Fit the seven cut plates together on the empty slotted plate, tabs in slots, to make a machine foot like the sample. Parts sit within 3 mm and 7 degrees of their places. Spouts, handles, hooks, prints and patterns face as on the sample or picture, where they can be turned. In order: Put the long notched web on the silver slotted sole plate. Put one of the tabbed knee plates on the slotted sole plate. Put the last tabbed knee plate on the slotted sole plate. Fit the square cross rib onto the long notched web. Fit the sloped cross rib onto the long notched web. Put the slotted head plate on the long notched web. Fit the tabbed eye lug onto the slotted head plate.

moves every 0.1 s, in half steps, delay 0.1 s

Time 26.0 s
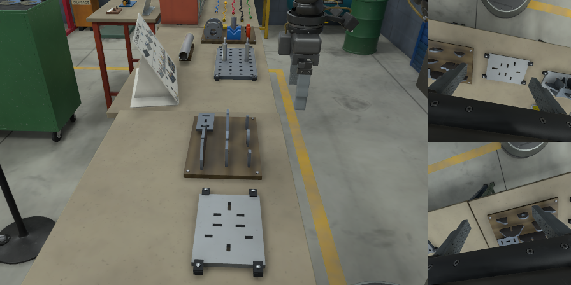C533 R564596509500600500489500401110e604498548 L542582418500600500490500401110e574479369

hold
B500500506
B500500521
R498500498 L500500498 B500500540
B500500552
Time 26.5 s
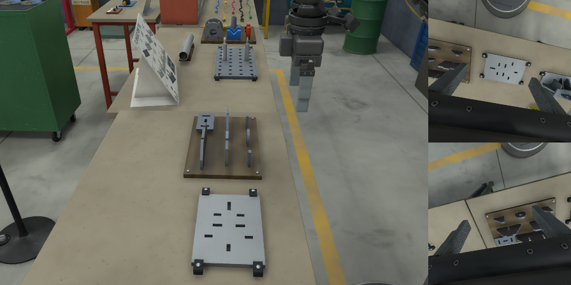C533 R561596506500600500493500400110e601498547 L542582414500600500493500400110e575479367

L498500491 B500500554
R499498496 B500500545
B500500528
L503498507
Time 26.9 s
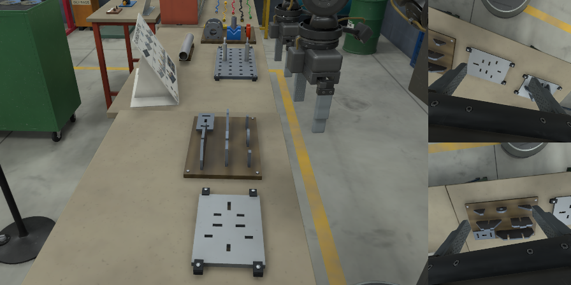C533 R548596490500600500508500400110e582498537 L543582396500600501508501400110e583478356

R504502509 L502500511
R503502507
R500500500 L500500500
hold
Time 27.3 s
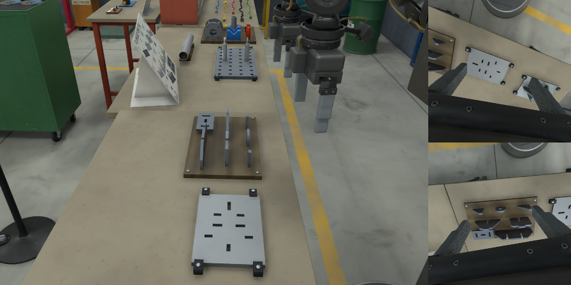C533 R548596491500600500508500400110e580498536 L543582397500600500508500400110e584479355

hold
hold
hold
hold
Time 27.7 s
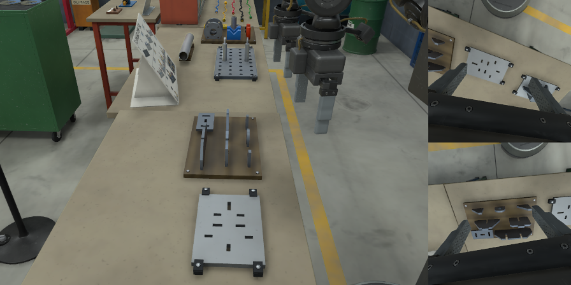C533 R548596490500600500508500400110e580498536 L543582396500600500508500400110e584478355

hold
hold
R500498500
R498496508500502502500
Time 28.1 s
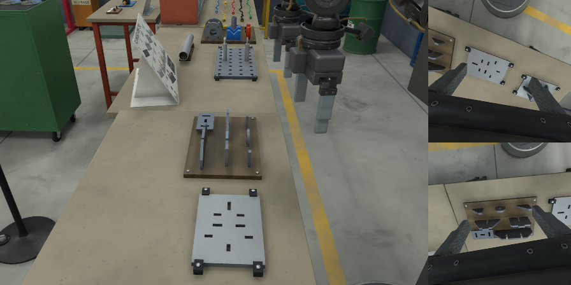C533 R548596491500600500508500400110e580498536 L543582397500600500508500400110e584479355

R496494518501504504500
R495492530501504504500
R493488539501506506500e531494519
R493486548500508508500e540492523
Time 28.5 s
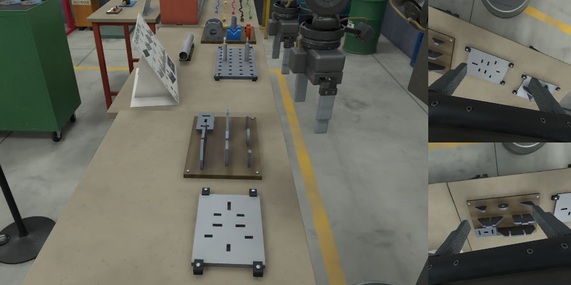C533 R547595495497600500506501400110e583498538 L543582397500600500508500400110e584478355

R494484554502508511500e547494529
R496484563502510511500e552502534
R499484569502512511500e557506538
R502486574500512510500e562510543
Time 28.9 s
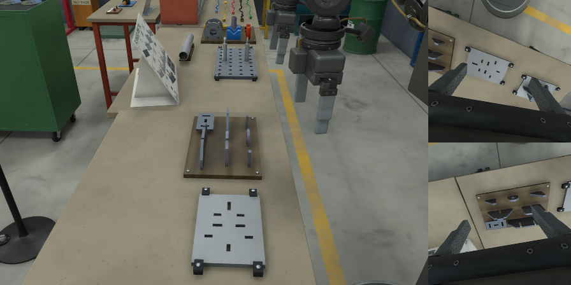C533 R546591507490600501499501400110e592497545 L543582397500600500508500400110e584479355

R506490575499512512500e566516546
R509496576497512512500e569524547
R514504575497512512500e569534547
R517510569496510509500e567544546
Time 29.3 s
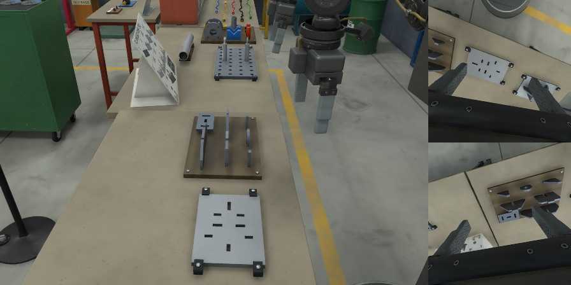C533 R547590523482598500490499400110e606501554 L543582397500600500508500400110e584478355

R518518564494508509500e564554545
R519528553494506509500e558562542
R517538543492502506500e550570540
R516546530491500504500e539576536
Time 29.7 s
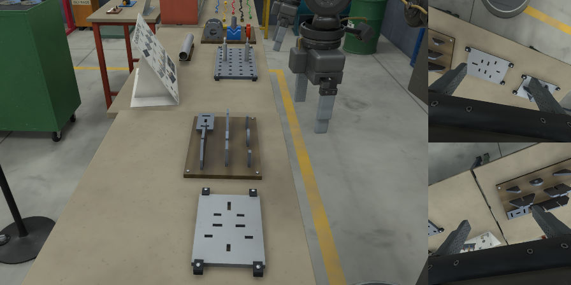C533 R551595535476597497486493401110e619512564 L543582397500600500508500400110e584478355

R509550516491496504500e528580531
R503556503491492504500e517584526
R496558491493488505500e505586522
R491556477493484505500e493582515
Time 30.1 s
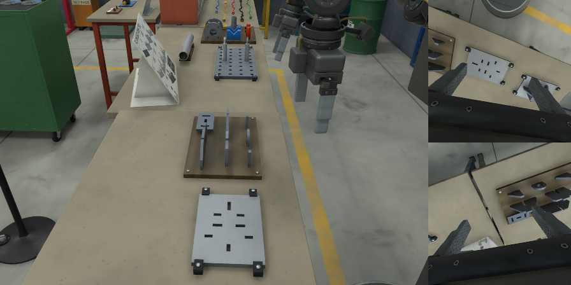C533 R552606538473596488490485402110e626529570 L543582397500600500508500400110e584478355

R483554465493480503500e475582509
R479550456495478503500e464576504
R475546449497474503500
R469538446499472504500e452562495
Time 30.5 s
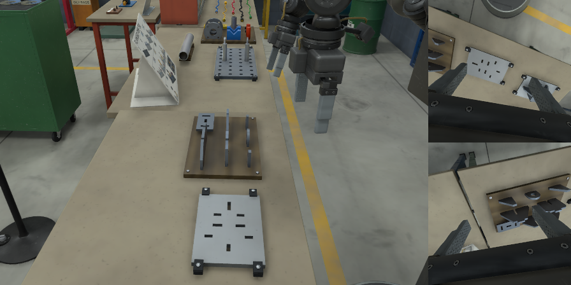C533 R548617530473594480505481402110e622546572 L543582397500600500508500400110e584479355

R467532445501470504500e445550490 Le496498501
R466524443503470505500e441540487
R465518445505470505500e438528484
R467512447507470506500e440518482
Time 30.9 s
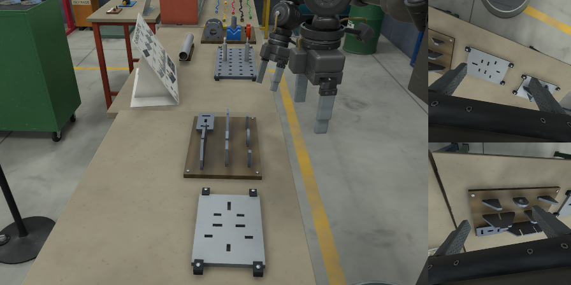C533 R542623519475594475527482405110e610557570 L543582397500600500508500400110e583478355

R468506452509470506500e443508481
R470504458511472507500e445506479
R473500463511474507500e451500481
R476498470511478507500e451496479
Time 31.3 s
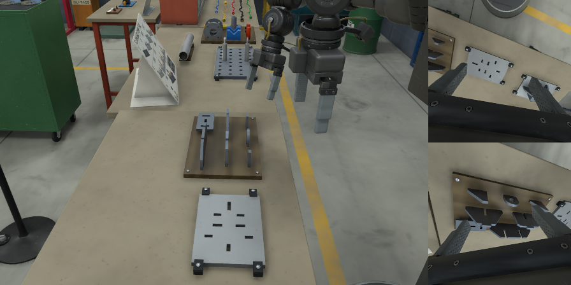C533 R535625510476594476547490412110e598560566 L543582397500600500508500400110e584478355

R477496474509480504500e461492483
R480494479509482504500e467494484
R485494484509486504500e471492485
R489496487507490504500e478490489
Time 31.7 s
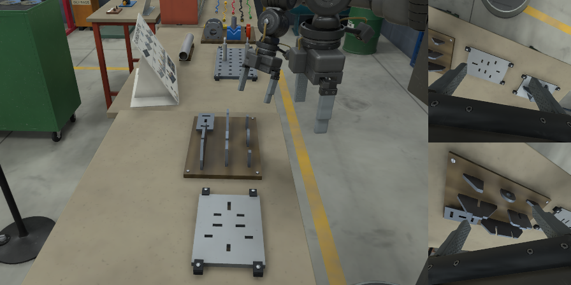C533 R530624504476595480560499420110e588558562 L543582397500600500508500400110e584479355

R490496490505492503500
hold
R498498498
hold
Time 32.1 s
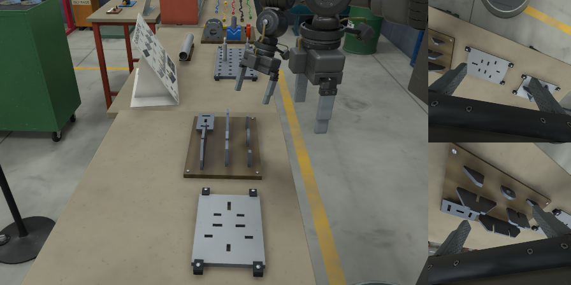C533 R529623503475595482563501422110e586557560 L543582397500600500508500400110e583478355

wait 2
R490500491503488497500e482494490 L504500493
R477502483506476493500e460482477 L508500483
R454504469510462490500e427472453 L511500468
R434506456515450487500e402456426 L517500453e506496454
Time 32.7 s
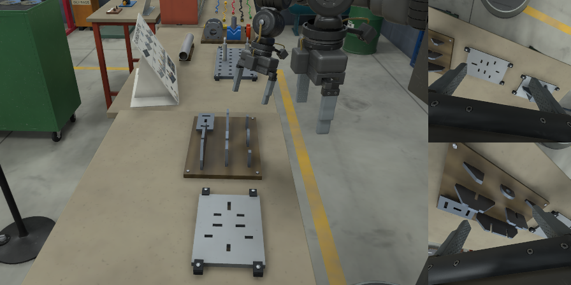C533 R527623501479596481569501428110e582556558 L544582396500600500508500400110e584478353

R414510444518440486500e382442395 L519500445e502500439
R405516441519440488460e382434371 L519500443e500504434
R400524443523440491460e390440352 L521500443e505500440
R407532450522442495460e405468347 L525500446e507502440
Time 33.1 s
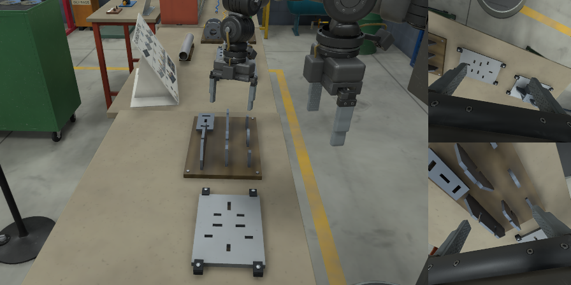C533 R511626491495599487592499460110e560545538 L548582385500600500508500400110e585478342

R425540458517454498460 L524500448e506506438
R447548470513468499460 L521500451e502512437
R471544483506484501460 L516500465e501512451
R487534493502496500468 L511500478e499510467
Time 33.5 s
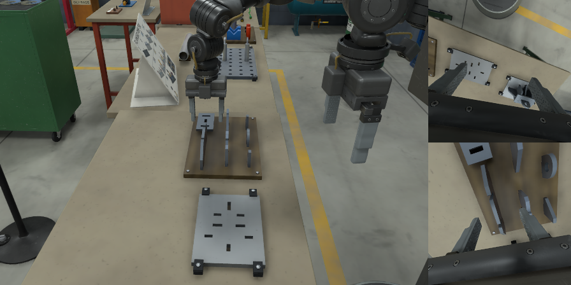C533 R495633482501600499600499492062e544543511 L552582374500600501508501400110e586479329

R500520502 L506498491
R502508500500500502500
hold
hold
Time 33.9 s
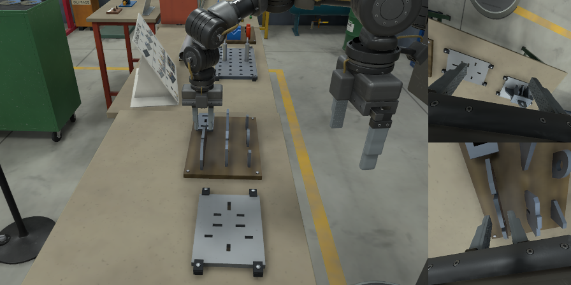C533 R493638481500600500600500495030e543546508 L554582371500600500508500400110e586480325

hold
hold
R500514500 L500500500
R500528500
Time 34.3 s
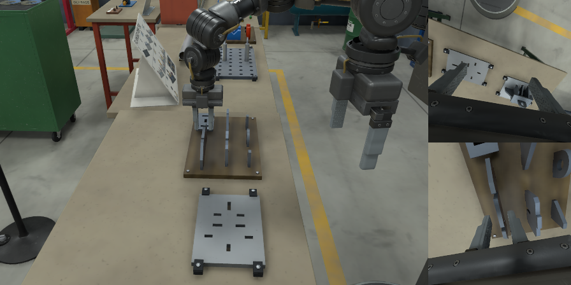C533 R493638481500600500600500495030e543546508 L554582371500600500508500400110e586480325

R500540500
R500542500
R500536500
R500524500
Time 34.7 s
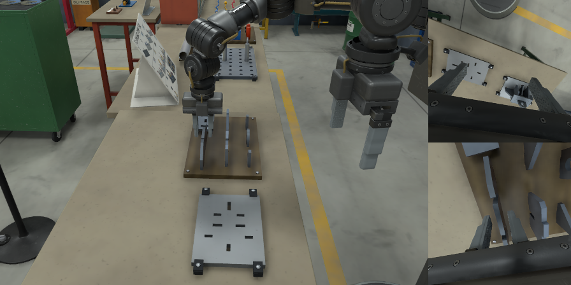C533 R493645481500600500600500495030e543551507 L554582371500600500508500400110e586480325

hold
hold
hold
R500500500500500500470
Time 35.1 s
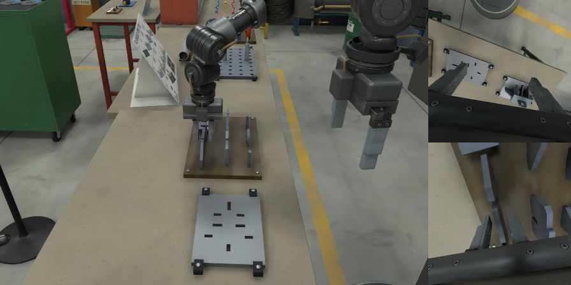C533 R493649481500600500600500495030e543553506 L554582371500600500508500400110e586480325

hold
hold
hold
hold
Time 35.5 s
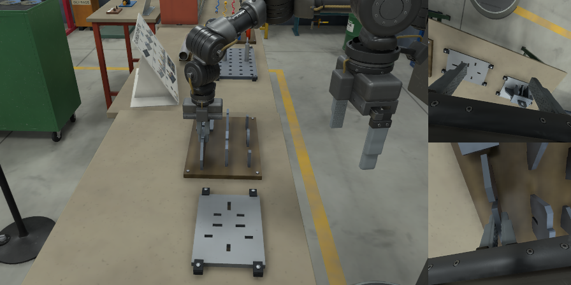C533 R493649481500600500600500495008e543553506 L554582371500600500508500400110e586480325

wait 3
R500486500
R500472498
R502446490
R507430479
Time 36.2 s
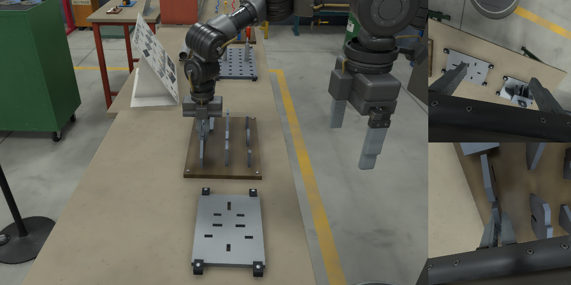C533 R493646481500600500600500495008e543552507 L553582371500600500508500400110e586480325

R509422451
R515436425
R521458400
R523478388e486488437
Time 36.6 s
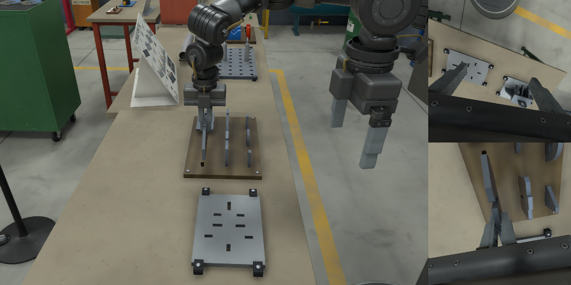C533 R495633470500600500600500494008e542544505 L554582372500600500508500400110e586480325

R524494384e485490423
R525502383e488486417
R524510384e490498416
R524514384e493510412
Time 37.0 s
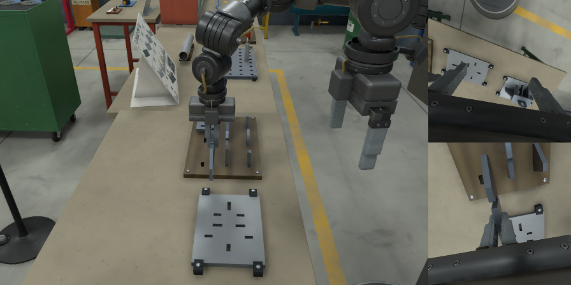C533 R500633446500600500600500495008e540542490 L553582371500600500508500400110e586480325

R524516384e497522405
R524518386e501524406
R523520390e507522405
R523522399e513524407 Le503502497
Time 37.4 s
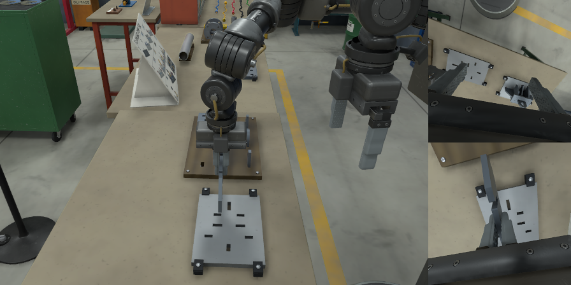C533 R505637422500600500600500495008e539545470 L553582371500600500508500400110e586480325

R519522414e517522418
R515520434
R509520461
R504516482
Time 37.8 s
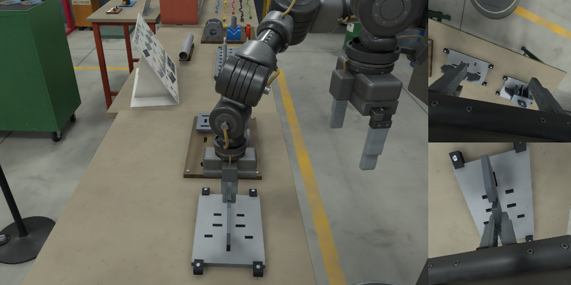C533 R508643405500600500600500495008e542550453 L553582371500600500508500400110e586480325

R501508494
hold
hold
R502494500
hold
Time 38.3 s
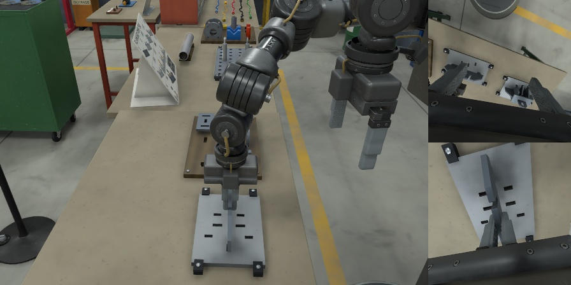C533 R509645404500600500600500495008e543553450 L553582371500600500508500400110e586480325

R500498500
R500502500
R500506500
R500506500
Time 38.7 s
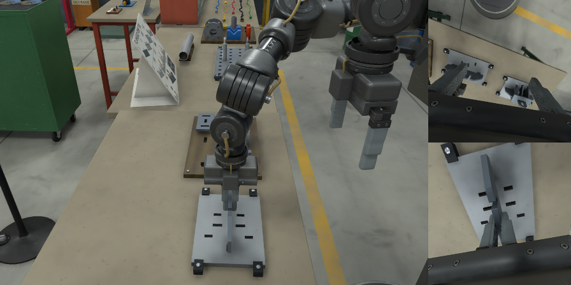C533 R508646404500600500600500495008e543553450 L553582371500600500508500400110e586480325

R500508500
R502510500
R502510500
R502506500
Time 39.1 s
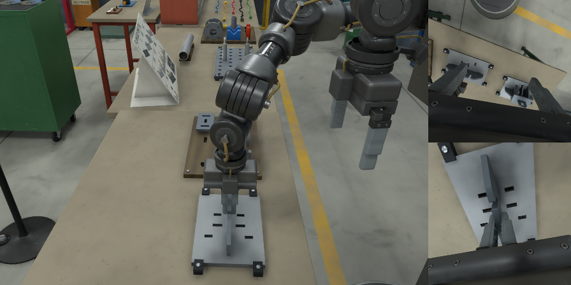C533 R508648404500600500600500495008e543555449 L553582371500600500508500400110e586480325

R502502498
hold
hold
hold
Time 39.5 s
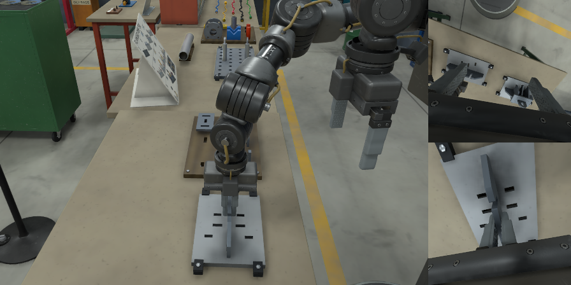C533 R508649404500600500600500494008e543556449 L553582371500600500508500400110e586480325

R502502500500500498522
hold
hold
hold
L500500500
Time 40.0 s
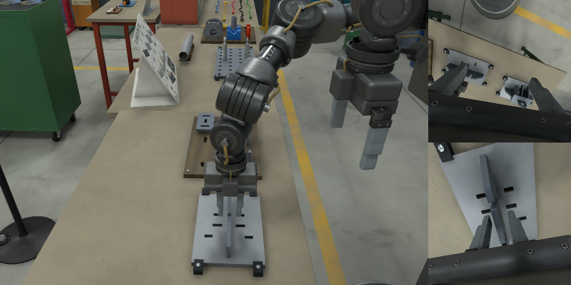C533 R509649404500600500600500494030e543556448 L554582371500600500508500400110e586480325

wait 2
R500484500
R502468502
R503448513
R508438528
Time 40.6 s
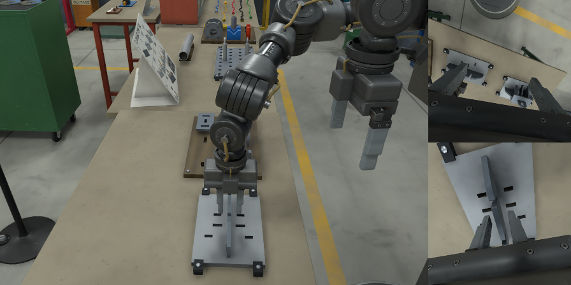C533 R508646404500600500600500494030e543554449 L554582371500600500508500400110e586480325

R515442559
R527458590e482452615
R532478614e488454624
R536492623500500500497e497462631
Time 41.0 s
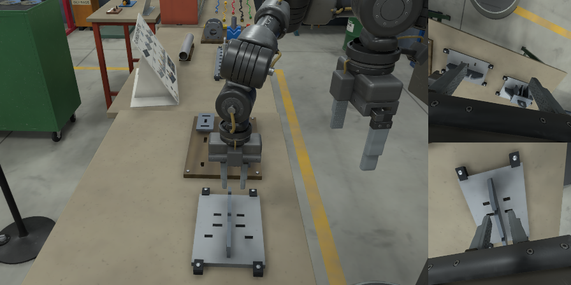C533 R512635415500600500600500494030e540545465 L554582371500600500508500400110e586480325

R538504623500500500497
R538512623500500498500
R534514621
R534518614
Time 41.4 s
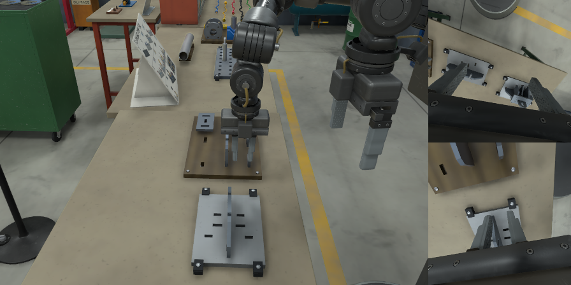C533 R519635441499600500600501494027e540541492 L554582371500600500508500400110e586480325

R531520599
R525522578e522506566
R516524549
R507522524
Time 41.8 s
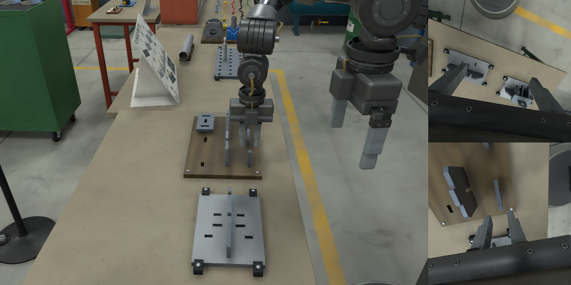C533 R525639461500600500600500494027e545542512 L554582372500600500508500400110e586480325

R502514509
hold
hold
hold
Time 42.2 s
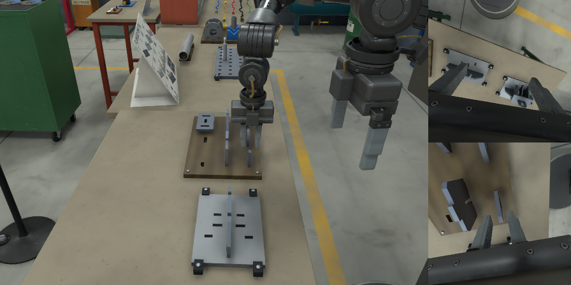C533 R526643465500600500600500494027e546544514 L553582371500600500508500400110e586480325

R500514498
R500532498
R500546500
R498546500
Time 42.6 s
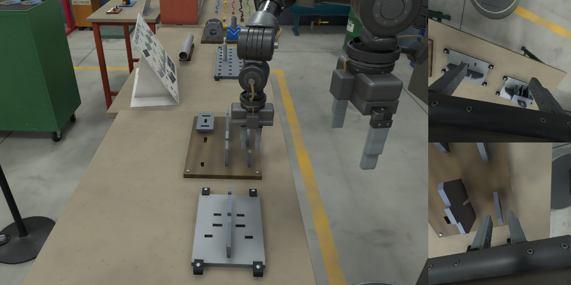C533 R526646464500600500600500494027e545546514 L554582371500600500508500400110e586480325

R500538500
R500526500
hold
hold
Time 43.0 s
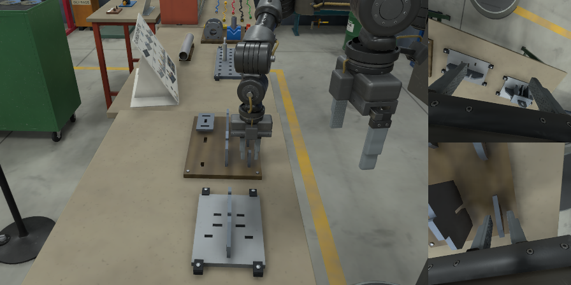C533 R526654464500600500600500494027e545552512 L553582371500600500508500400110e586480325

R502500500
R502500500500500500473
hold
hold
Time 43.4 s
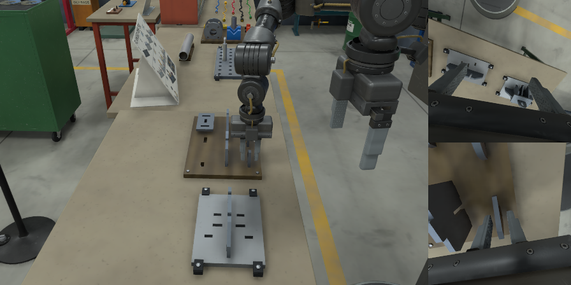C533 R526654464500600500600500494027e545552513 L554582371500600500508500400110e586480325

hold
hold
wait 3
R500486500
R498470498
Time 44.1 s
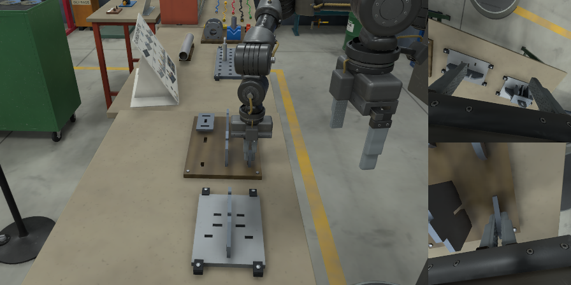C533 R526654464500600500600500494008e545552513 L554582371500600500508500400110e586480325

R496444491500494500500
R490426479500484500500e497444485
R477424456500470500500
R465434430500458500500
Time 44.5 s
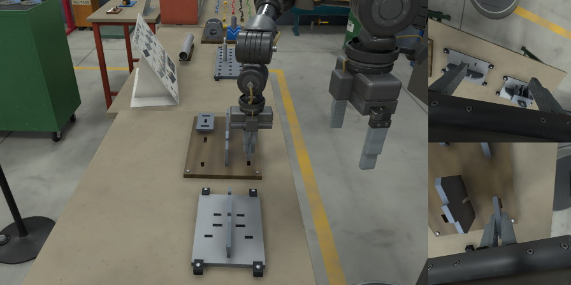C533 R525644463500600500600500500008e545545512 L553582371500600500508500400110e586480325

R453454407500446500500
R445472397500438500500
R443482391500432500500
R443484391500432502500e491484369
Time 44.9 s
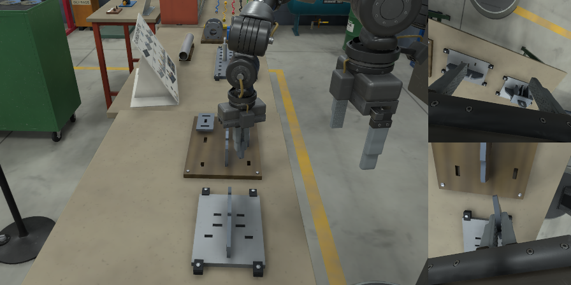C533 R516634445501600500593499535008e541538494 L554582371500600500508500400110e586480325

R445484391500432502500e500488365
R445484391500432502500e509498361
R451496399500432502500e516512364
R460512407500432502500e522530374
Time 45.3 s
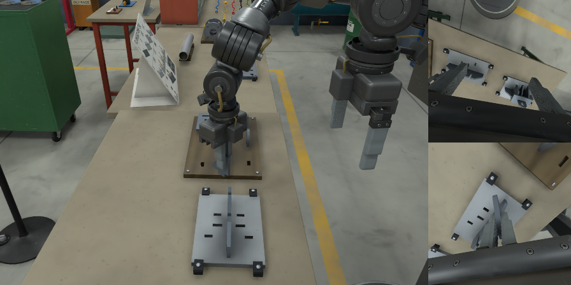C533 R504631423501600500566499575008e540536466 L554582371500600500508500400110e586480325

R478538427500434502500e517556405
R494560445498438502500e515572434
R509572469498450502500e508568465
R516570485500464500500e505556485 Le500500498
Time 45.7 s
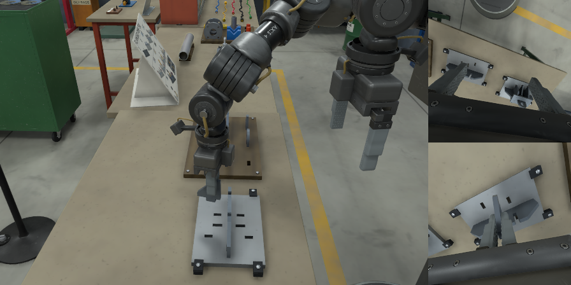C533 R499638406501600500524500597008e545546445 L554582371500600500508500400110e586480325

R517552496500478500500e500540498
R515534499500490500500
R504510501
hold
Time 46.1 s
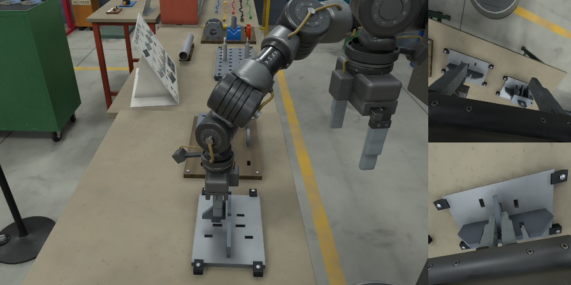C533 R502649404500600500506500600008e545555443 L553582371500600500508500400110e586480325

hold
hold
R502504500
R504508499502498500500
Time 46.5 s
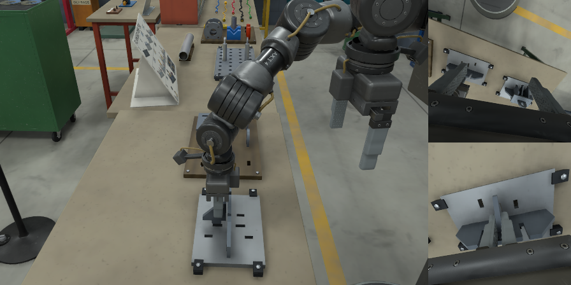C533 R502650404500600500506500600008e545556443 L553582371500600500508500400110e586480325

R504512499
R502512498
R500512500
R500512500
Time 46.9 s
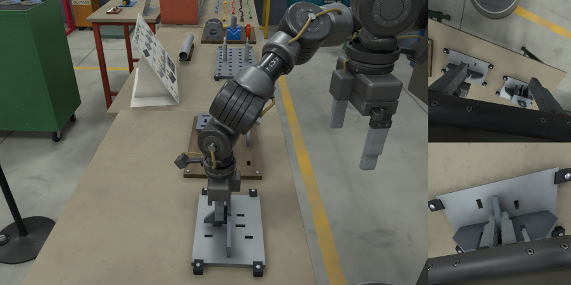C533 R503653404500600501505499600008e546558442 L554582371500600500508500400110e586480325

R502510500
R502508500
hold
hold
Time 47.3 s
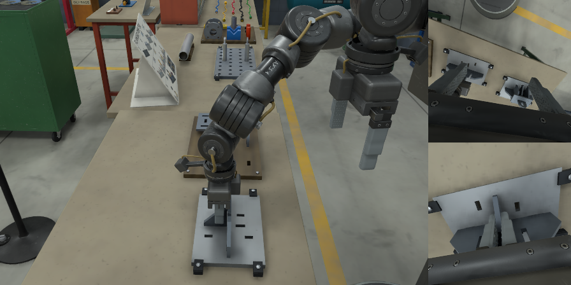C533 R503655404500600500505500600008e546559442 L554582371500600500508500400110e586480325

hold
R500502500500500500520
hold
hold
hold
